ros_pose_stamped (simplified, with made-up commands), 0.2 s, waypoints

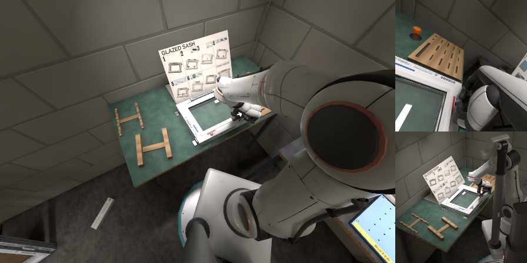R 488 96 64, 1 0 -100, 55 -84 0, 0, tips 24 49 156, 26 78 158, 9 64 92, -14 60 82, -31 59 75. Base. Camera 3 178 698, 46 15 -87, 32 -95 0
pose: {position: {x: 0.4878, y: 0.0955, z: 0.0636}, orientation: {x: -0.959, y: -0.284, z: -0.004, w: 0.000}}
gripper: {position: 0.0004}
thumb: {thumb_x: 0.0242, thumb_y: 0.0490, thumb_z: 0.1556}
index: {index_x: 0.0263, index_y: 0.0779, index_z: 0.1580}
middle: {middle_x: 0.0094, middle_y: 0.0635, middle_z: 0.0916}
ring: {ring_x: -0.0141, ring_y: 0.0600, ring_z: 0.0817}
little: {little_x: -0.0308, little_y: 0.0585, little_z: 0.0745}
base: {forward: 0.0000, left: 0.0000, turn_left: 0.000}

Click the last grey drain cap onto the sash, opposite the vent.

pose: {position: {x: 0.4886, y: 0.0941, z: 0.0582}, orientation: {x: -0.959, y: -0.284, z: -0.004, w: 0.001}}
gripper: {position: 0.0000}
thumb: {thumb_x: 0.0251, thumb_y: 0.0549, thumb_z: 0.1532}
index: {index_x: 0.0272, index_y: 0.0723, index_z: 0.1552}
middle: {middle_x: 0.0094, middle_y: 0.0631, middle_z: 0.0919}
ring: {ring_x: -0.0145, ring_y: 0.0595, ring_z: 0.0816}
little: {little_x: -0.0300, little_y: 0.0581, little_z: 0.0749}
base: {forward: 0.0001, left: -0.0001, turn_left: 0.000}
